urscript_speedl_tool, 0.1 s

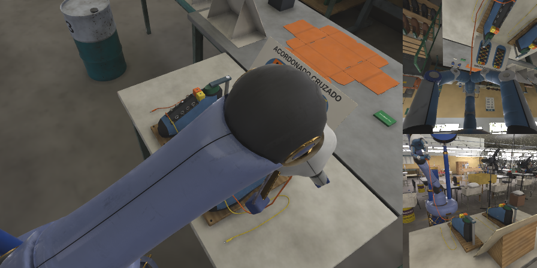R 161 357 240, 42 81 41, -42 -23 88, 1, tips 0 -9 132, 8 5 132, -5 4 131. Base. Camera 856, 0 79 61, 100 0 0

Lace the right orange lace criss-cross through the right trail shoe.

speedl(in_tool([0.023, -0.026, 0.280, 0.18, 0.44, -0.05]), a=5)
rq_move(255)
set_thumb([0.000, 0.019, -0.010])
set_index([-0.019, -0.010, -0.013])
set_middle([0.002, -0.005, -0.014])
set_base([0.000, 0.000, 0.00])
